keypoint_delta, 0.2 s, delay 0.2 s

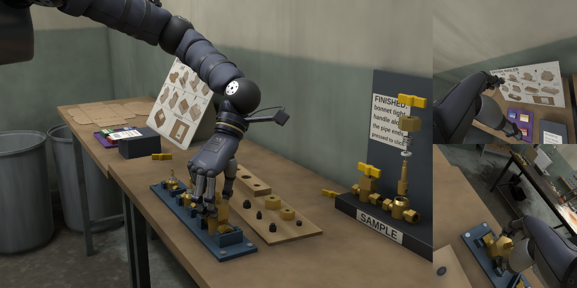R -6 379 810, 1 100 -1, -63 0 -78, 36, tips 10 21 124, 25 71 125, 7 73 125, -10 42 57, -22 41 51. L -215 21 1491, 0 100 0, -48 0 -88, 96, tips 15 12 123, 21 -106 124, 4 -106 125, -13 -107 122, -28 -104 102. Base. Camera 448, -1 30 95, 100 3 0

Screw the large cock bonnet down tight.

R499499501497501475500501526t510521495i498489497m499488496r499501499l500501499 L499500501 B500500500
